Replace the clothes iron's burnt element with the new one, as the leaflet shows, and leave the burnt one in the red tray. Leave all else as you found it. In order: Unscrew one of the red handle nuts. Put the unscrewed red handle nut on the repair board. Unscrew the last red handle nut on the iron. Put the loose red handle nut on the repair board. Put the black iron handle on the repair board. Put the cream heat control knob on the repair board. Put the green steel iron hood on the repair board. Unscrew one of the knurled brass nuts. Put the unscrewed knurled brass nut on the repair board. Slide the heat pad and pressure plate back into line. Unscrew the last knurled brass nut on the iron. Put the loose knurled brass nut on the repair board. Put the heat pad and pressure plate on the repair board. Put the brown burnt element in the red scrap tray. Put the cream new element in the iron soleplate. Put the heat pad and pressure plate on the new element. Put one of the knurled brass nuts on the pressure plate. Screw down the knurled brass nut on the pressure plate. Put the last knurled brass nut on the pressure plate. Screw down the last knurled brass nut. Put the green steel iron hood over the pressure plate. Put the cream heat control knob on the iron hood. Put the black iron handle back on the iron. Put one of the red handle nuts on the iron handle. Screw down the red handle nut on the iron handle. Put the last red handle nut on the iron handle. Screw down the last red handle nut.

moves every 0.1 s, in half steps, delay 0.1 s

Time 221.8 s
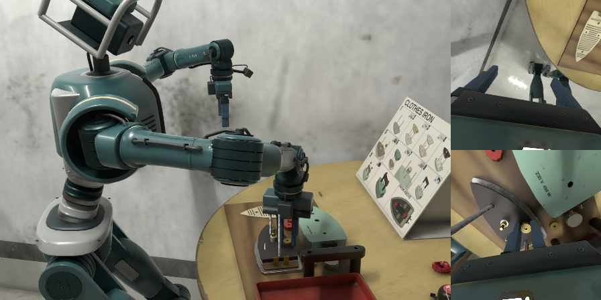C520 R533662522501600500598499481020e502581458 L493619637500600500511500401110e442582688

R500498500500436500500
hold
hold
R500500500502500499500
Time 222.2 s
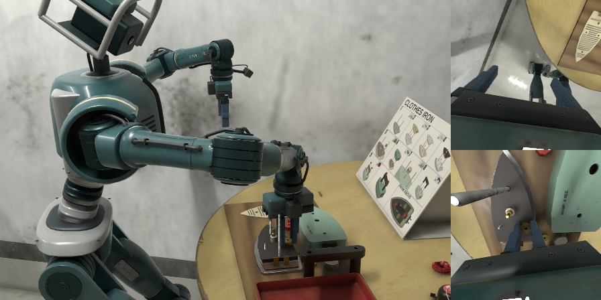C520 R532661522500600499596500530020e502581459 L493619637500600500511500401110e442582688

hold
R500500500500500500500
hold
R500494500
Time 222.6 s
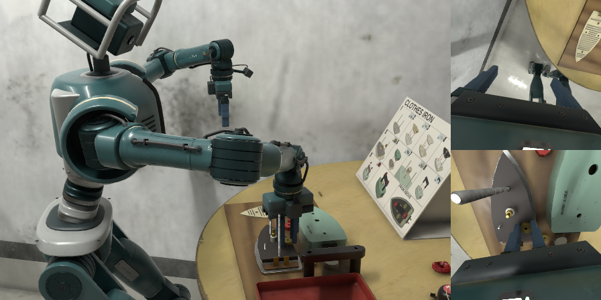C520 R532661522501600500595499530020e502581458 L493619637500600500511500401110e442582688

R500486500
R500482500
R500484500
hold
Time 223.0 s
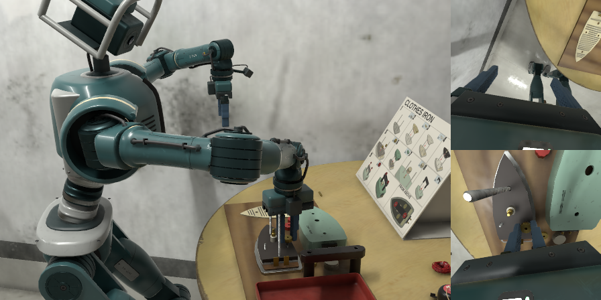C520 R532659522501600500596499530020e502580458 L493619637500600500511500401110e442582688

hold
R500500500
hold
R500498500
R502486499500504500500
R508476498500514500500
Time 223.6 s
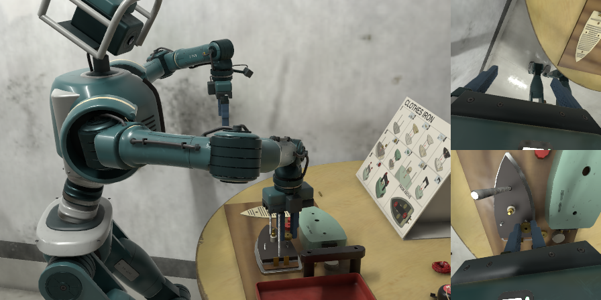C520 R532658522501600500596499530020e501580458 L493619637500600500511500401110e442582688

R519482497500542500500e500484504
R529492495498568501500
R536498494498582501500
R539500492500588500500
